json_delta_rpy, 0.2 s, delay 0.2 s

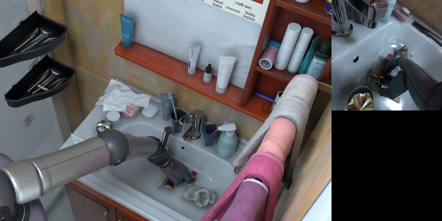R 666 76 28, 8 20 -98, 53 -84 -13, 55, tips 15 12 124, 24 82 125, 7 82 126, -10 40 66, -21 39 60. Camera 113 -543 1542, 37 47 -80, 82 -57 4

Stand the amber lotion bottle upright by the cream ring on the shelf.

{"arm": {"grip": 0.47, "thumb": {"thumb_x": -0.1, "thumb_y": 6.7, "thumb_z": 0.0}, "index": {"index_x": 0.0, "index_y": -5.2, "index_z": 0.0}, "middle": {"middle_x": 0.7, "middle_y": -4.8, "middle_z": 0.0}}}
